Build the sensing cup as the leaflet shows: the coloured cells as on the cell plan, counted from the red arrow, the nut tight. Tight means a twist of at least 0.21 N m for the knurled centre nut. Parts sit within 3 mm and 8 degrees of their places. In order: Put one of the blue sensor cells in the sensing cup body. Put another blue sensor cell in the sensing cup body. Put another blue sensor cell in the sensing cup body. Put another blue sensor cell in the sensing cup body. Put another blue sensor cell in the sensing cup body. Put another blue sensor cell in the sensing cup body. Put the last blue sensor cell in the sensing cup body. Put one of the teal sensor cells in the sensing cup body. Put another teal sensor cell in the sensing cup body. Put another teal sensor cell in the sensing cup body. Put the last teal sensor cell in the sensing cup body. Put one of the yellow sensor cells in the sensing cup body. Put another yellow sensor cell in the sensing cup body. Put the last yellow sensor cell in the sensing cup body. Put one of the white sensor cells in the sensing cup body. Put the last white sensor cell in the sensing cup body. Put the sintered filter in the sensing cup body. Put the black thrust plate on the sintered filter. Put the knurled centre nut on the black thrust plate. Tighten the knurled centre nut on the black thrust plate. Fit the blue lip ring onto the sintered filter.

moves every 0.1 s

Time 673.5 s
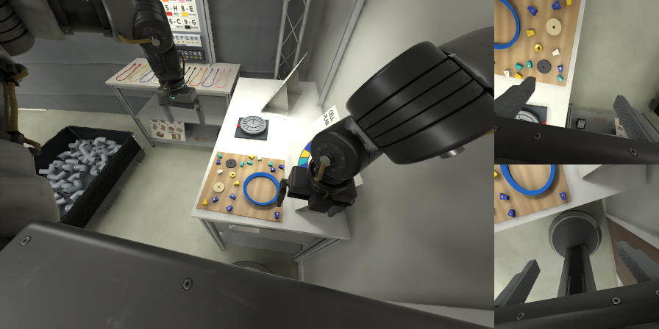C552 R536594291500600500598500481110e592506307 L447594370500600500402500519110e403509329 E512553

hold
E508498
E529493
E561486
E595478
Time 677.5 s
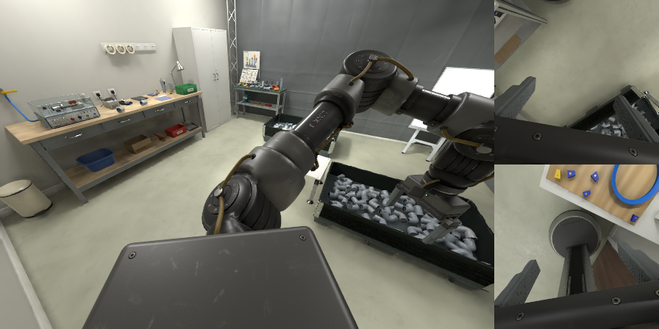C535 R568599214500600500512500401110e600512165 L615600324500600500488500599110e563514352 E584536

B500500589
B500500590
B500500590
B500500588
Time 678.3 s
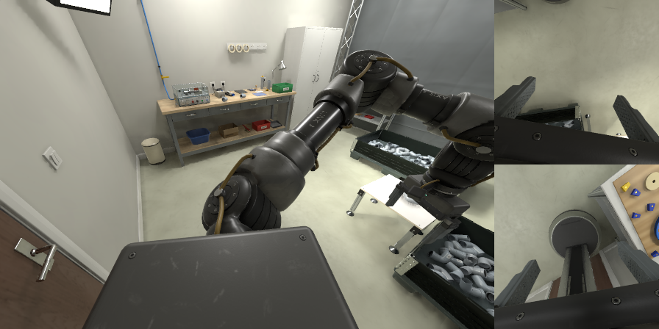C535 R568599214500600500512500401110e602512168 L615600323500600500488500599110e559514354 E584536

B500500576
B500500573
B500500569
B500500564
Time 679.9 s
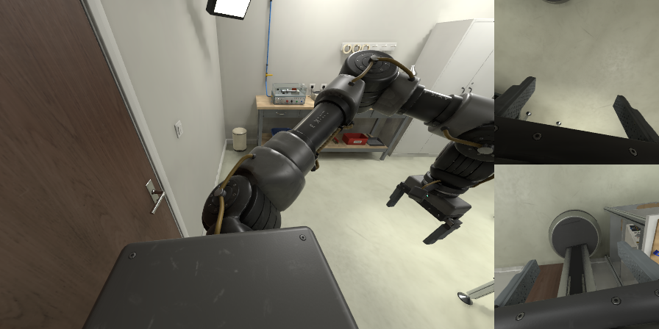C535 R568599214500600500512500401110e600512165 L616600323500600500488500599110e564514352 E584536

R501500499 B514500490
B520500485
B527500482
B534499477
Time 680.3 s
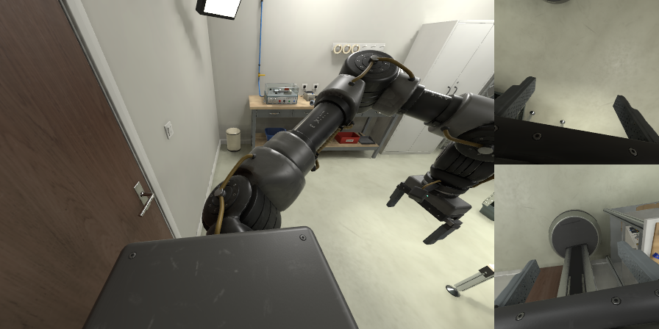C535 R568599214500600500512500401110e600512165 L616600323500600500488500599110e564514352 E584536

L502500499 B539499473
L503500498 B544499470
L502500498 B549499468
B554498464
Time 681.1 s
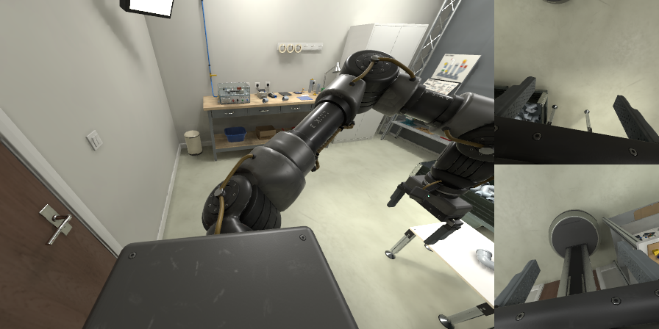C536 R568599214500600500512500401110e600512164 L616600323500600500488500599110e564514351 E584536

L501500498 B571497454
B575497452
B575497450
B576496449
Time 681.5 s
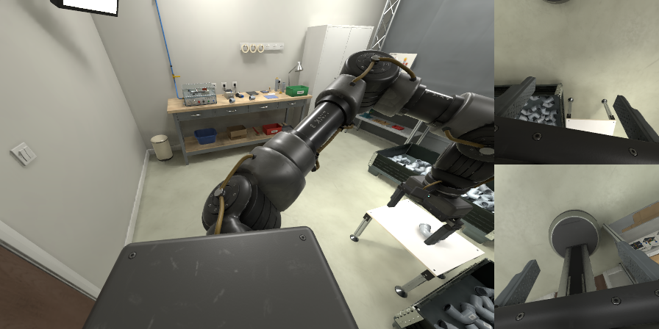C535 R568599214500600500512500401110e603512163 L616600323500600500488500599110e570514350 E584536

B577496449
B577496450
B575496452
B575496451
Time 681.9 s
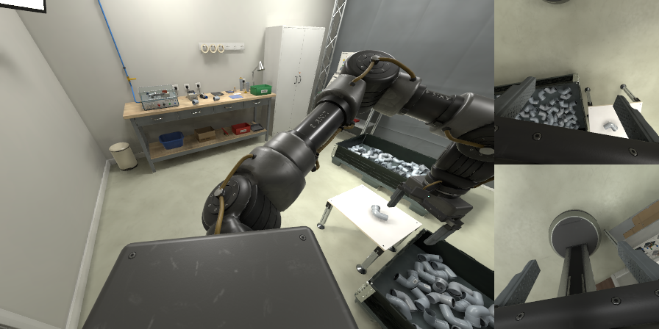C535 R568599214500600500512500401110e602512163 L616600323500600500488500599110e570514350 E584536

R499500499 B573497453
B571497454
B569497455
B566497457
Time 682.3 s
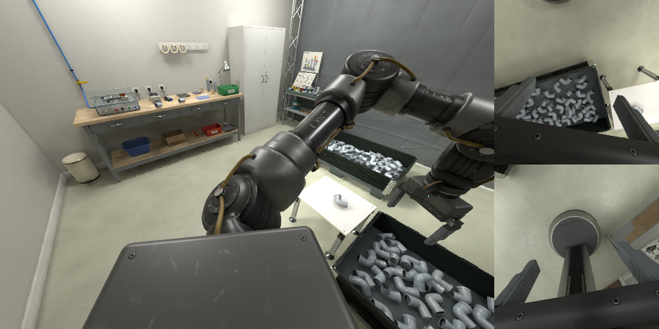C536 R568599214500600500512500401110e602512163 L616600323500600500488500599110e569514350 E584536

B561497461
B557498463
B552498466
B547498469
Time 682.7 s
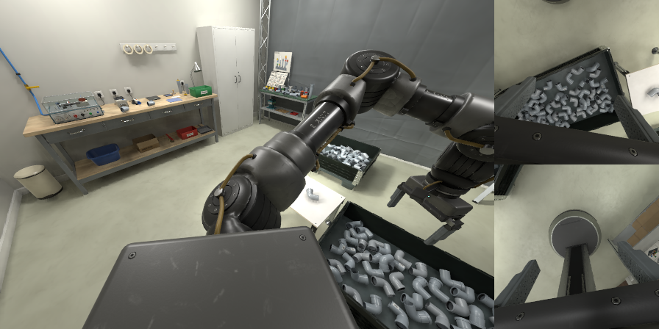C535 R567599214500600500512500401110e599512165 L616600323500600500488500599110e563514351 E584536

B542498472
R499500500 L499499500 B536499478
B531499481
B525499484
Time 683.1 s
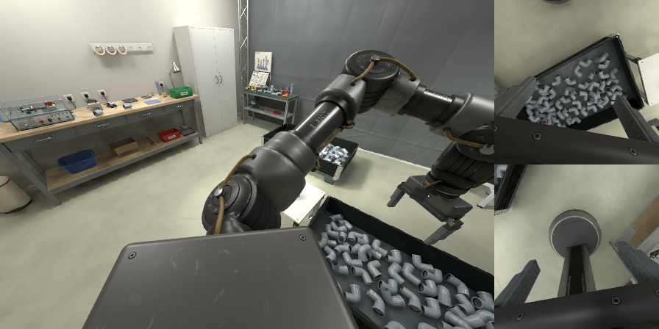C535 R568599214500600500512500401110e600512165 L616600323500600500488500599110e565514351 E584536

L497499501 B518499488
B512499493
hold
B502499496
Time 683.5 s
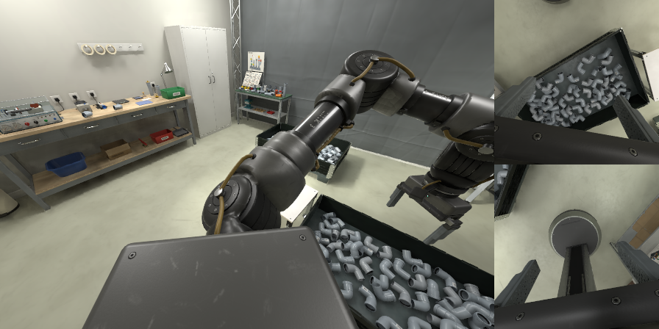C535 R568599214500600500512500401110e599512165 L615600323500600500488500599110e563514352 E584536

B500499493
B501499488
B502499483
B503499479
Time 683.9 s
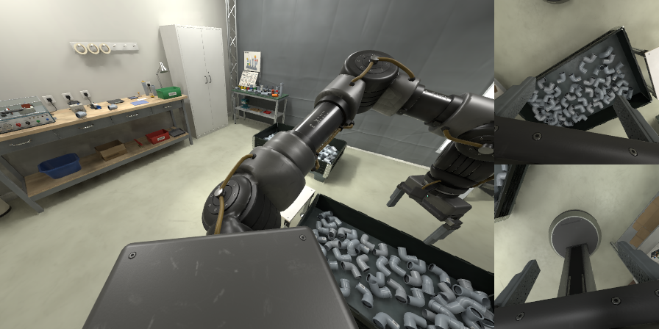C535 R568599214500600500512500401110e600512164 L616600323500600500488500599110e565514351 E584536

L502500498 B503499477
B503499473
B504499469
B505499465
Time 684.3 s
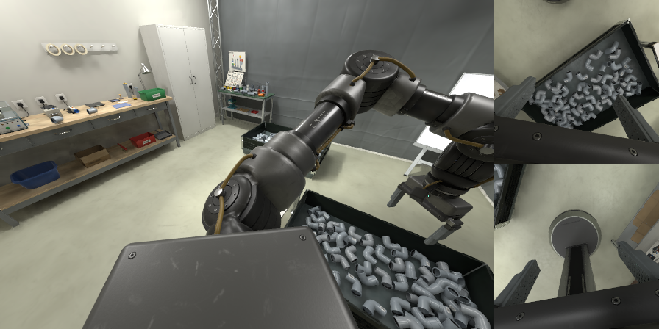C535 R568599214500600500512500401110e600512165 L616600323500600500488500599110e564514351 E584536

R500500499 B505499461
B506499457
B506499453
L500500499 B507499450
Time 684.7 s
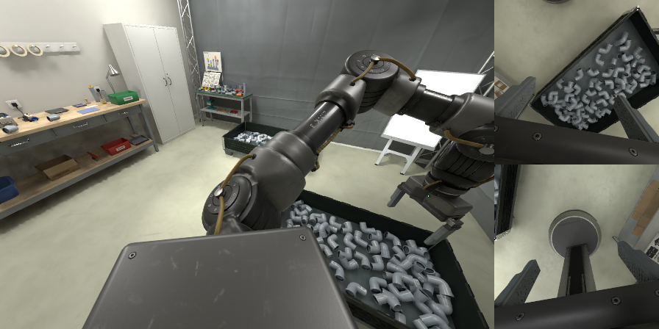C535 R568599214500600500512500401110e600512165 L616600323500600500488500599110e563514351 E584536

B507499446
B508499443
R500500499 B508499439
B509499435
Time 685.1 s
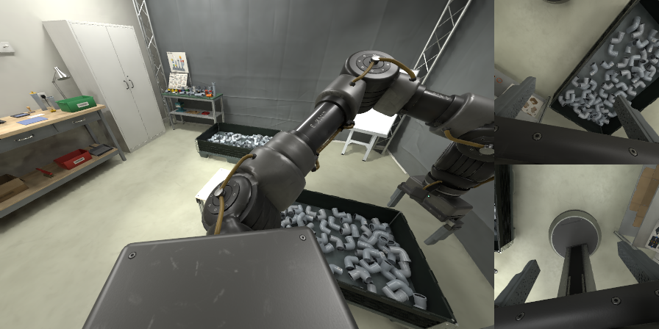C535 R568599214500600500512500401110e600512165 L616600323500600500488500599110e564514351 E584536

B509499433
L500499499 B509499430
B509498427
L500499499 B510498424
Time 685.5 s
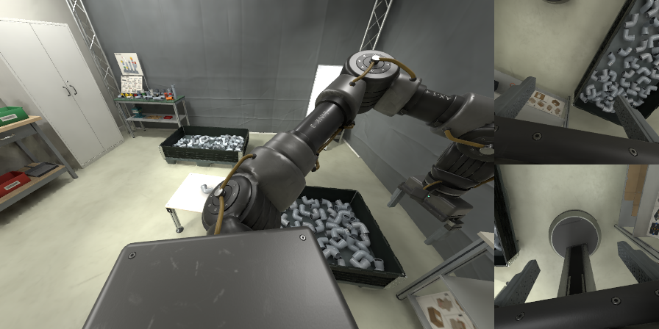C535 R568599214500600500512500401110e600512165 L616600323500600500488500599110e564514351 E584536

B510498422
B510498421
L500500499 B511498418
B511498417
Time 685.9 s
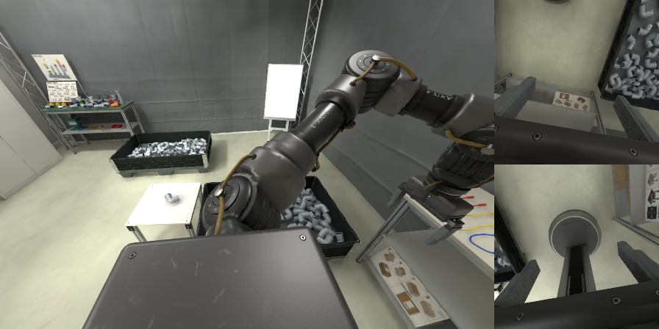C535 R568599214500600500512500401110e600512165 L616600322500600500488500599110e564514351 E584536

B511498415
B511498413
B511498412
B511498411
